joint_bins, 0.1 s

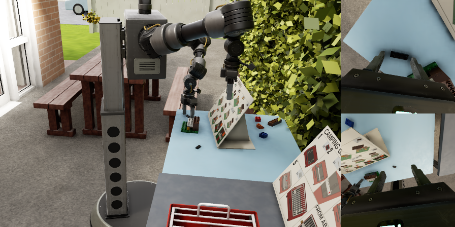R joints 122 46 -119 136 -71 12 12, 394 -300 317, 0 0 -100, -29 -96 0, 70. L joints 73 17 -126 117 -59 -32 27, 321 159 17, 0 0 -100, 37 -93 0, 70. Torso joints 788. Base. Camera -80 -1591 804, 15 90 -40, 99 -15 3

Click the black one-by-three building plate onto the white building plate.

128 128 128 128 128 128 128 162 130 128 129 131 126 129 131 163 128 128 128 128
